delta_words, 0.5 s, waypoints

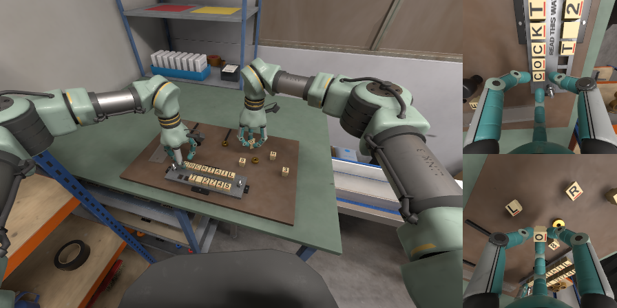R 70 443 503, 0 100 1, -6 1 -100, 19, tips 0 -19 147, 17 11 146, -11 6 146. L -167 463 431, 5 100 -5, 21 -6 -98, 31, tips 0 25 146, 22 -14 146, -17 -10 146. Base. Head -3 45. Camera 1425, 0 71 71, 100 0 0

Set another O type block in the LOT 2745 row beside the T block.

R left 147 near 80 cw 27 close 15t500504498i497495498m501499499 L left 121 up 95 tipaway 1 ccw 9 tipleft 2 open 7t500502500i502500500m493497501 B500500500
